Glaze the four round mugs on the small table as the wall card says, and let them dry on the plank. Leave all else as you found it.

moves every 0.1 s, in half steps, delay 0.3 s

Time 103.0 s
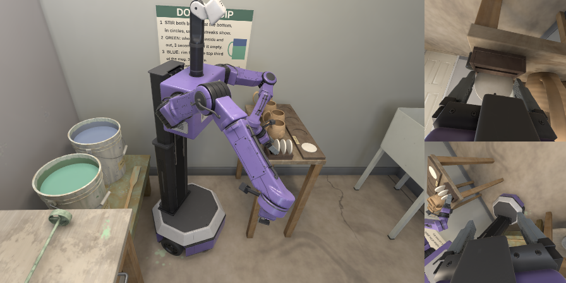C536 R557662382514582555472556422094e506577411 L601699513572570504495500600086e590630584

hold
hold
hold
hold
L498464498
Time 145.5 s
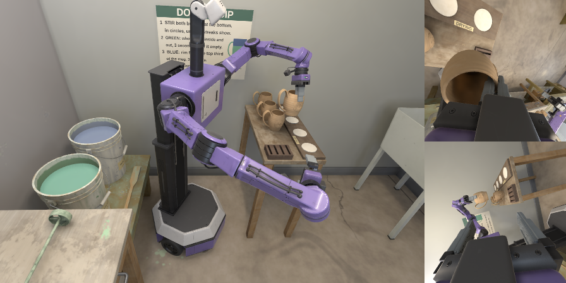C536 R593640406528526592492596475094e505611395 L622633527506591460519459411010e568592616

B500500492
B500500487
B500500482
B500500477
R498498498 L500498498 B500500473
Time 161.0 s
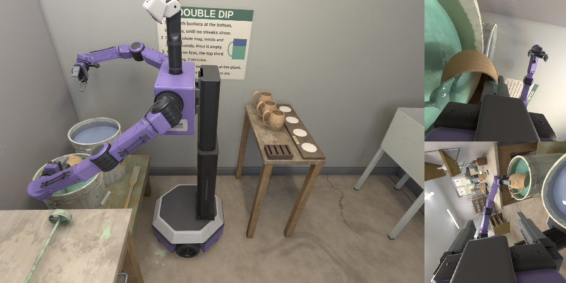C536 R324637558516532407495595532094e398603620 L331697474496507600499400507010e407652426

hold
L502496501504500500500
hold
hold
hold
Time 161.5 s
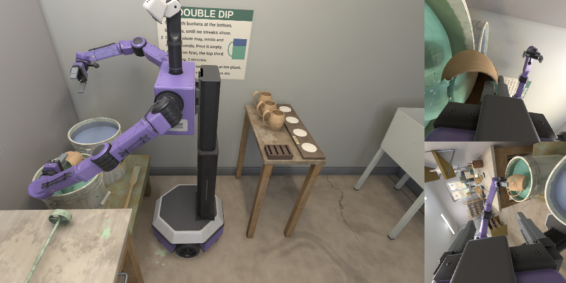C536 R326637552514536408495593536094e399600621 L331695474496502600500400502010e407653427

R501498503
L504494502
R503498497 L504492502504500502500
R510492472506502500500 L503482503511500500500
R518486440513506501500 L502468505519500501500
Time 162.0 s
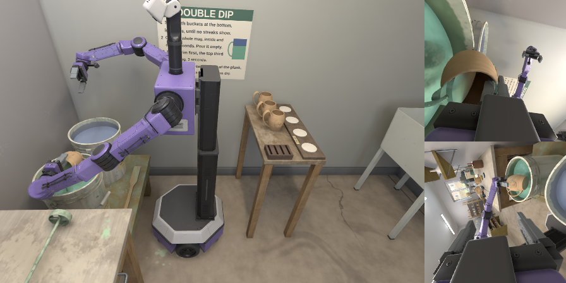C536 R326636552514536408495593536094e399600621 L331695474496500600500400500010e406653428

R527480416516508502500 L502456510523500501500
R530478407518508503500 L502448512527500503500
R530478407518508503500 L502446512528500501500
R530478408521508502500 L502446512528500501500e508512501
R528480412519508501500 L502446512528500501500
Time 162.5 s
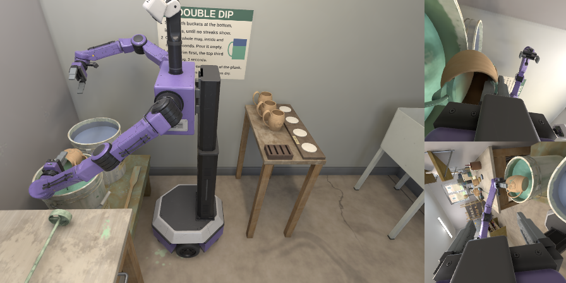C536 R328635544511541410496591541094e400596620 L331691475496493600500400493010e407654428

R527480416519508501500 L502446512528500501500
R522484433514506502500 L501448507528500501500
R516488452510504502500 L501448507528500501500
R510494476 L501452503528500501500
R505496489502502501500 L502454501527500503500
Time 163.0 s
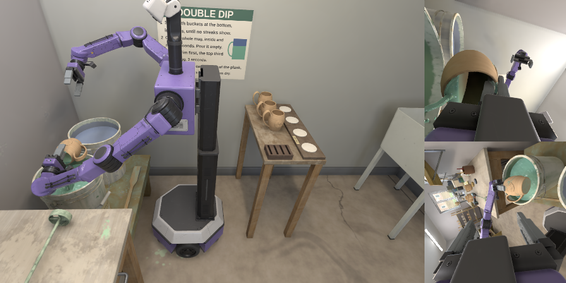C536 R334630523505555417497584555094e402582611 L331680478496472596501404472010e408656428

L503456499527500503500
L502454496528500501500
L502456494528500501500
L502454494528500501500
L505450498528500501500
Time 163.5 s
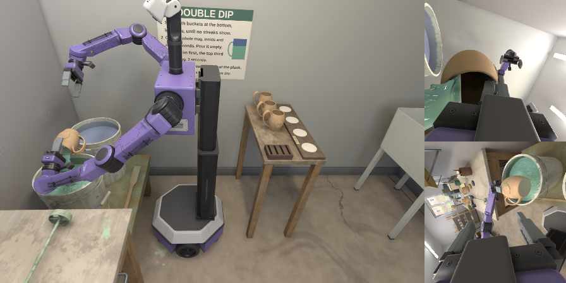C536 R336629518504558418498582558094e402580609 L331671478496456590502410456010e408657429

L510442502530500502500
L515428506532500502500
L521418511534500501500
L526412515534500501500
L528412516534500501500
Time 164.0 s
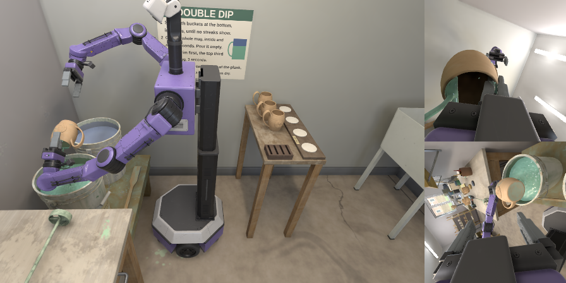C536 R336629518504558418498582558094e402580609 L332661477496439579502421439010e410659429

L523430512527500503500
L516450509519500501500e513508495
L509472504511500500500e507508499
L506484502e504506500
hold
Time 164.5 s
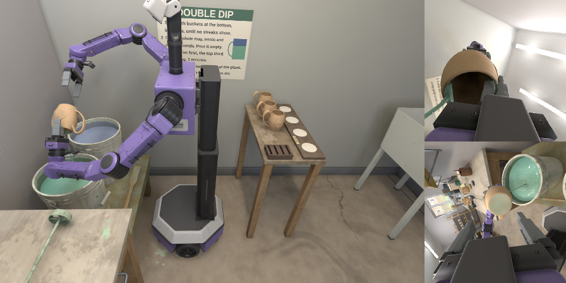C536 R336629518504558418498582558094e402580609 L336644480497422563503437423010e415660423

hold
hold
hold
hold
R502498501
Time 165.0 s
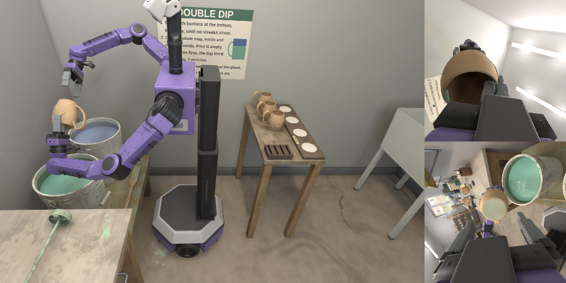C536 R336629518503558418498582558094e402580609 L338641480497420560504440420010e416661422

hold
hold
hold
hold
R503518473499500497500
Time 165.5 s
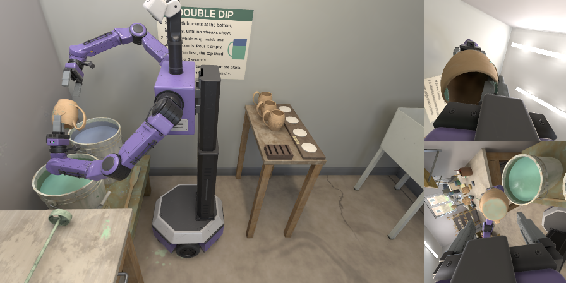C536 R336629518503558418498582558094e402580609 L338641481497420560504440420010e416661422

R503538447
R503548432500498496500
R501544435
R503534447499500497500
R503526462
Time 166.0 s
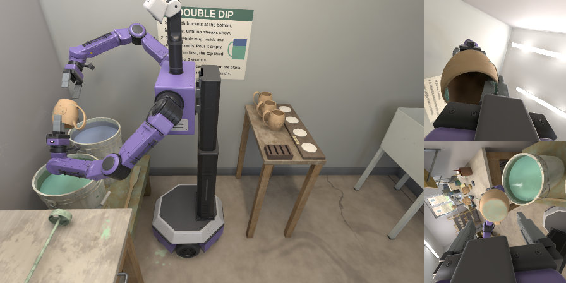C536 R336631515504557418498582557094e400581607 L338641481497420560504440420010e416661422

R503514477
hold
hold
R502500501500500500460
R502500501500500500460
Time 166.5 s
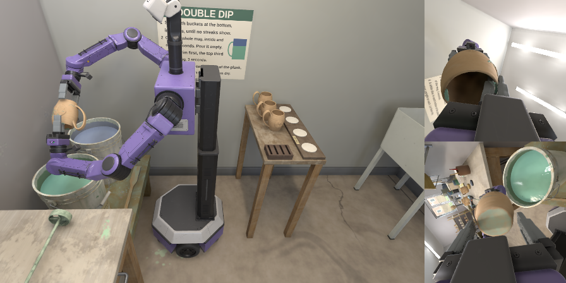C536 R336639504505557418500582557094e396584600 L338641481497420560504440420010e416661422

R502500501500500500460
R502500501500500500490
R502500501500500500490
R502500501500500500490
hold
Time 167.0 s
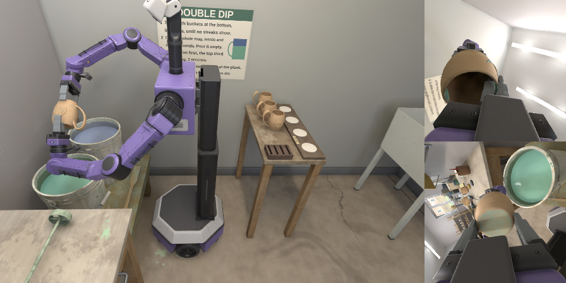C536 R336639503505557418500582557079e396584600 L338641481497420560504440420010e416661422

hold
L500496500
hold
hold
L500498500502500501534
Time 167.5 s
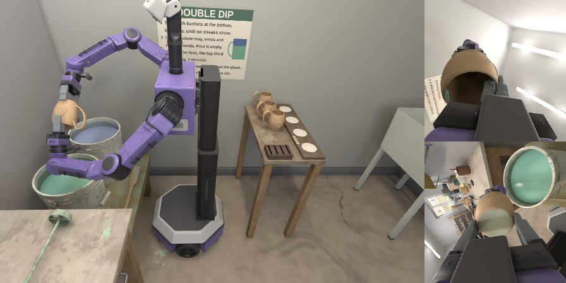C536 R336639503505557418500582557080e396584600 L338641481497420560503440420010e416661422

hold
hold
R500494500
hold
hold
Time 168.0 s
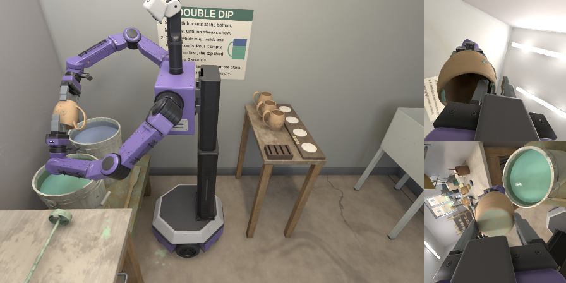C536 R336640503506557418500582557080e396584599 L337640481497420560504440420044e416661423

hold
hold
hold
hold
hold
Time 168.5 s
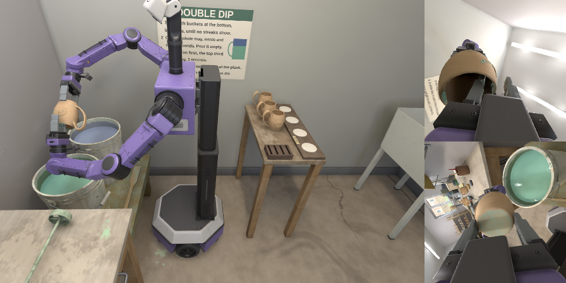C536 R336639503505557418500582557080e396584599 L337641481497420560504440420044e416661423

hold
hold
L503524482501500498500
R502496501502500501500 L503550467503500497500
R501486507514498502500 L504568454504502495500
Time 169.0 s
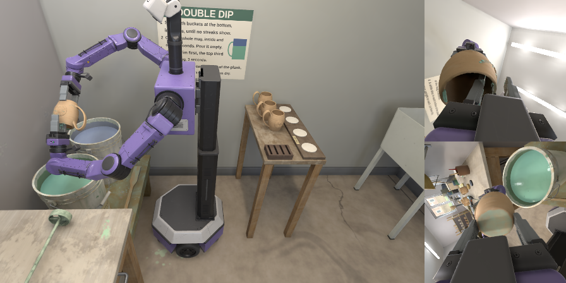C536 R336639503505557418500582557080e396584599 L337641481497420560504440420044e416661423

R502474512529498503500 L503566456504502495500
R500466515541498506500 L504552465
R501466518544498508500 L504534476503500497500
R501472524544498508500 L503518488
R497486533541498506500
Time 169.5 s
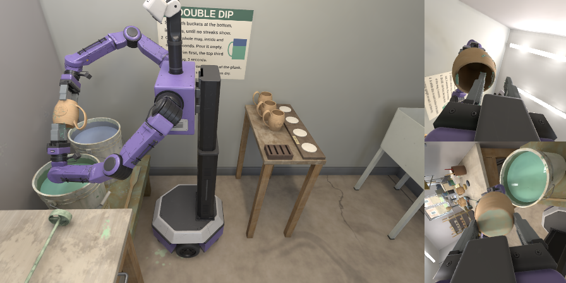C536 R336637505506566425498575566080e398578594 L338651473495419558501442419044e416664426

R494506550537498505500
R491526563533496505500
R486544579529496503500
R485554587525496502500
R486560592525496502500
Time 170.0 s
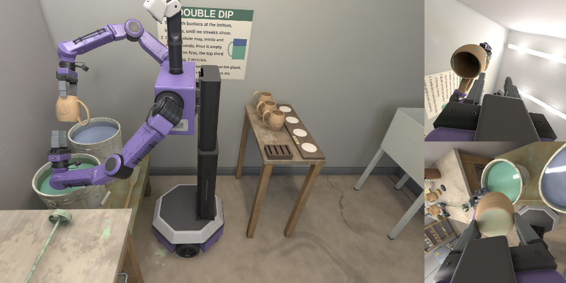C536 R336635511503586450494551586080e403570585 L338655471495418557501443418044e416665427

R486562592525496502500
R488564590525494502500
R488564590525494502500e488516512
R488566590525494502500
R486566592525496502500
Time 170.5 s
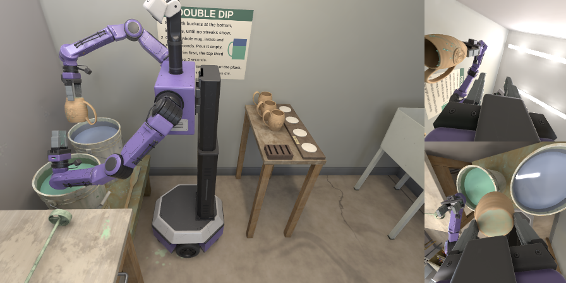C536 R333647530502595468490532594080e402571586 L338655471495418557501443418044e416665427

R486568590525496502500
R488570586525496502500
R490578576521496502500
R493588562516496502500
R496604542511498500500
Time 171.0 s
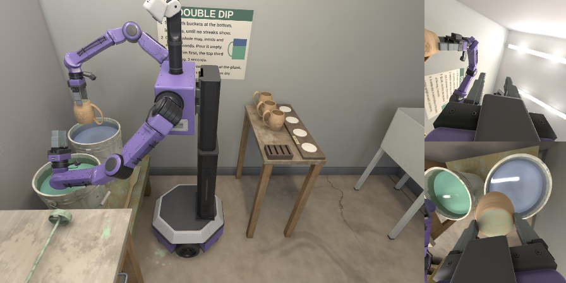C536 R330660547502599485486516598080e400574587 L338655471495418557501443418044e416665427

R498616525507498499500
R500622511504500500500
R501622503 L501500498
R503612499
R503600499
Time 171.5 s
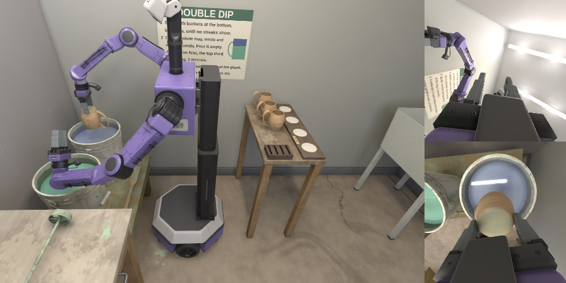C536 R328681560501600496484504599080e395582586 L338655471495418557501443418044e416665427

R503584499
R502570496
R501550498
R503534499
R502518501
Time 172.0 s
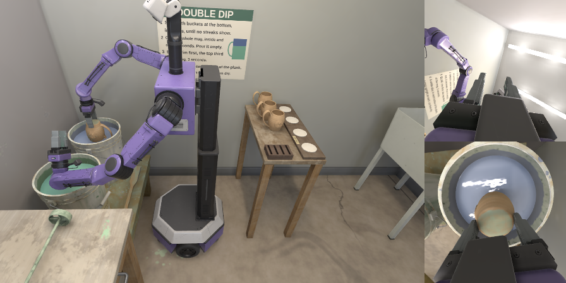C536 R328704560501600497484503599080e388595583 L338655471495418557501443418044e416665427

hold
hold
R501502498
hold
hold
